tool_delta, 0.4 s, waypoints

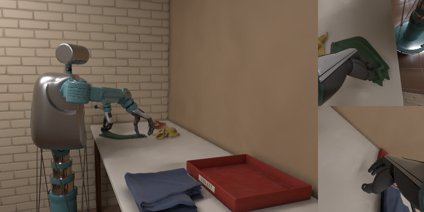R -79 336 1370, 0 100 0, 99 0 17, 42, tips 16 19 124, 21 75 125, 4 75 125. L -416 467 2021, -42 86 28, -72 -50 48, 0, tips 14 -38 126, 21 -50 126, 5 -50 125. Base. Camera 520, 0 14 99, 100 -1 0

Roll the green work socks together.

R500500500500500500501t500500500i500500499m500500500 L500491488474500500500t505465483i498522489m500509495 B500500500
